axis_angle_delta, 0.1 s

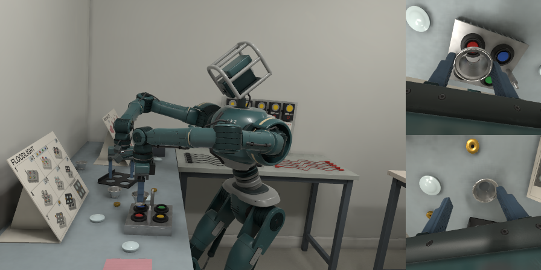R 472 -191 109, -1 0 -100, 95 -30 -1, 74. L 492 69 127, 0 -1 -100, -38 -92 1, 59. Base. Camera 919 1067 574, -54 -82 -20, -84 54 9

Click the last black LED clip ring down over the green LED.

right position: 1.3 -2.6 0.2; rotation: 0.24 -0.50 -0.83 0.7
left position: 0.0 0.1 0.1; rotation: -0.72 -0.15 -0.68 0.1; gripper: 4.9
base: 0.0 0.0 0.0
